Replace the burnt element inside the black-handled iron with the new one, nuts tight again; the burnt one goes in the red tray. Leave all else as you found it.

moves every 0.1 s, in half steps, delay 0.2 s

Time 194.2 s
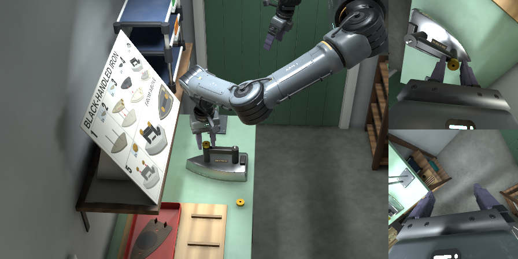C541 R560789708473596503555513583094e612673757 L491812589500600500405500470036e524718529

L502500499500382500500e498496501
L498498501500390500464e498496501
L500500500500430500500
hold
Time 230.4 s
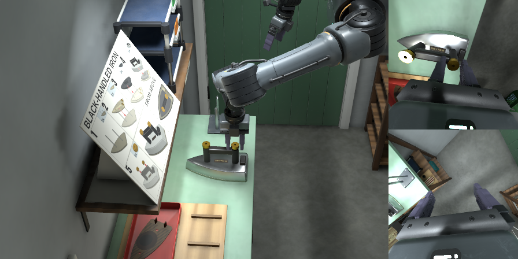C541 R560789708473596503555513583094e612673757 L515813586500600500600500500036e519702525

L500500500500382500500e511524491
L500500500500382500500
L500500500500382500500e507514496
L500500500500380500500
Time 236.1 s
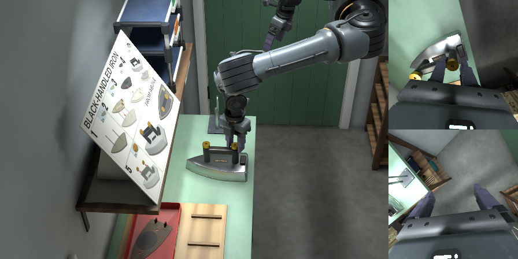C541 R560789708473596503555513583094e612673757 L516813586500600500585500447036e516695529

L501500502500382500500
L500500500500382500500
L500500500500382500500
L500500500500382500500e511524491
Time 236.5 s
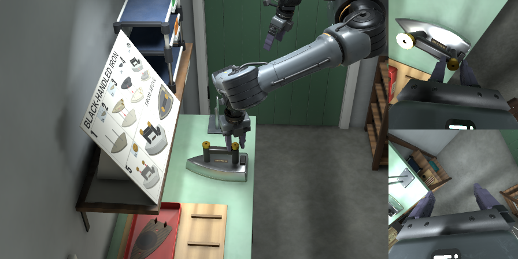C541 R560789708473596503555513583094e612673757 L516813586500600501594500533036e519702524

L500500500499382498500
L498500501500380500500e508518495
L500502500500380500500
L500500500500382500500
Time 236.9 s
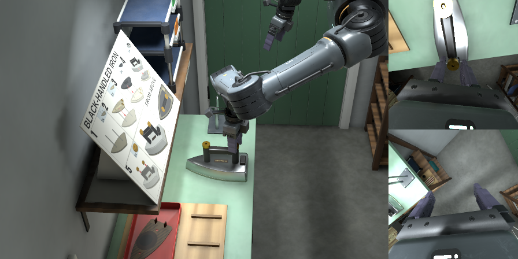C541 R560789708473596503555513583094e612673757 L515813586500600500533500594036e522708521

L502500499499382498500e510520494
L500500500500382500500
L500500500500382500500
L502500499499382498500
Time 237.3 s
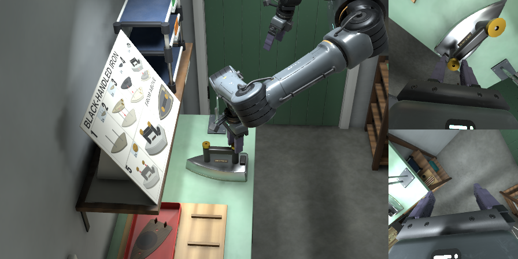C541 R560789708473596503555513583094e612673757 L516813586500600500446500584036e524713520

L500500500500382500500e511520498
L498500501500382500500e504508500
L500500500500382500500e497494502
L500500500500382500500
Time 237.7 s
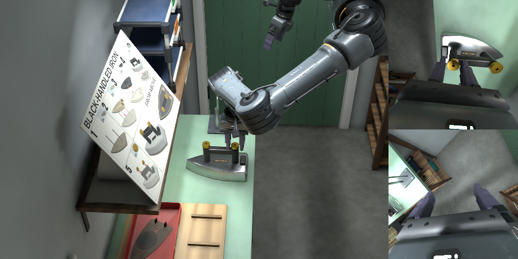C541 R560789708473596503555513583094e612673757 L516813586500600500401500511036e527718518

L500500500500382500500e500500500
L502502499499382498500e497496502
L498498501500390500464
L500500500500432500500
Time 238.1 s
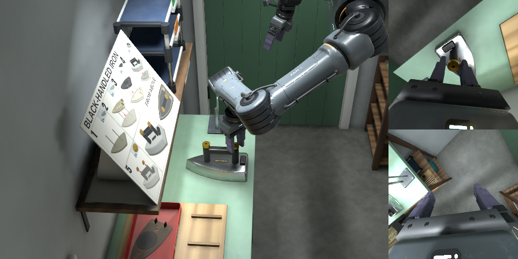C541 R560789708473596503555513583094e612673757 L516813586500600500430500429036e527718518

L502502499500476500500
hold
hold
hold
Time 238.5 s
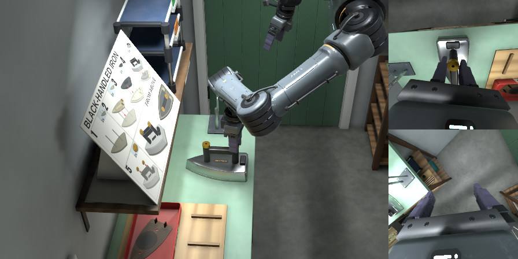C541 R560789708473596503555513583094e612673757 L516813586500600500465500406026e528719518

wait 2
L500500500500544500500
L500500500500590500500e488478503
L500500500500606500500
L500500500500606500500
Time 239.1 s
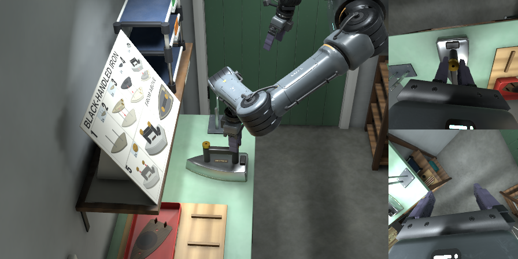C541 R560789708473596503555513583094e612673757 L516813586500600500453500412025e528719518

L500500500500606500500
L500500500500608500500e485474510
L500500500500608500500
L500500500500606500500
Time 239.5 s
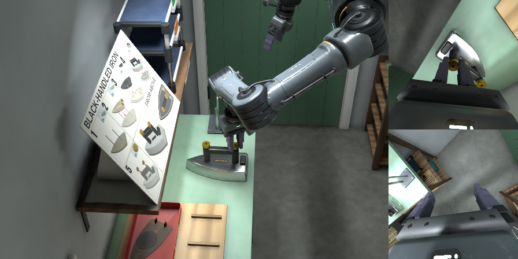C541 R560789708473596503555513583094e612673757 L516813586500600500404500473025e525714519

L501500502500606500500
L501500502500608500500e487474513
L501500502500608500500
L501500502500606500500
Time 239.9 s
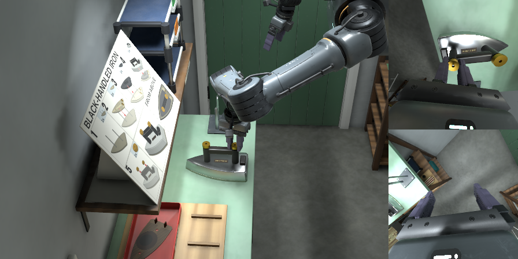C541 R560789708473596503555513583094e612673757 L515813586500600500414500551025e522709521

L502500499500606500500e487472513
L502500499500608500500
L502500499501608502500
L502500499501598502500
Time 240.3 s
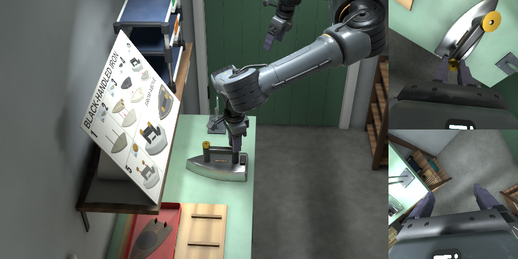C541 R560789708473596503555513583094e612673757 L515813586500600500478500598025e519703524

L502500499500560500500
L502500499500522500500
hold
hold
